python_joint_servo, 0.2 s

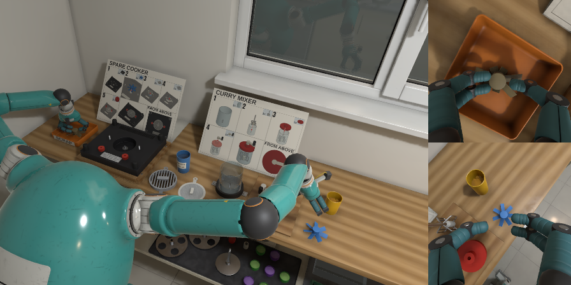R joints 81 130 -66 103 -90 57 -30, 431 -663 148, 32 -40 -86, -79 -61 0, 35, tips 0 -26 129, 12 26 131, -12 26 131. L joints 88 96 -66 103 -99 67 -31, 552 447 14, 27 13 -96, 42 -91 0, 28, tips 0 24 130, 12 -21 131, -12 -22 131. Torso joints 337. Base. Camera -462 -585 1043, 74 25 -63, 36 -93 6
right.servo_j([1.415, 2.274, -1.156, 1.799, -1.579, 0.996, -0.527])
right.gripper.move(0.035)
right.move_thumb(0.000, -0.026, 0.129)
right.move_index(0.012, 0.026, 0.131)
right.move_middle(-0.012, 0.026, 0.131)
left.servo_j([1.528, 1.681, -1.147, 1.790, -1.731, 1.175, -0.548])
left.gripper.move(0.028)
left.move_thumb(0.000, 0.024, 0.130)
left.move_index(0.012, -0.021, 0.131)
left.move_middle(-0.012, -0.022, 0.131)
torso.move(0.337)
base.move(0.000, 0.000, 0.000)

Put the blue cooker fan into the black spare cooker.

right.servo_j([1.414, 2.274, -1.157, 1.800, -1.579, 0.995, -0.526])
left.gripper.move(0.032)
left.move_index(0.012, -0.023, 0.131)
